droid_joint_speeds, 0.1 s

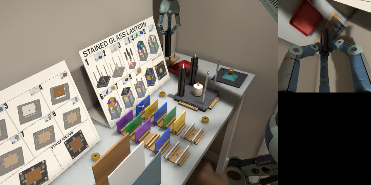R joints 24 35 64 4 71 -16, 543 -245 975, 0 -1 -100, 99 -16 0, 17, tips 0 -13 145, 17 8 146, -16 7 146. Torso joints 216. Base. Camera 158 774 1396, 39 -71 -58, -89 -46 -3

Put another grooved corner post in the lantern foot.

[0.00, -0.63, 0.92, 0.01, -0.28, -0.02, 0.99, 0.000, 0.000, 0.000, 0.000, 0.000, 0.000, 0.000, 0.000, 0.000, 0.000, 0.000, 0.000, 0.00]
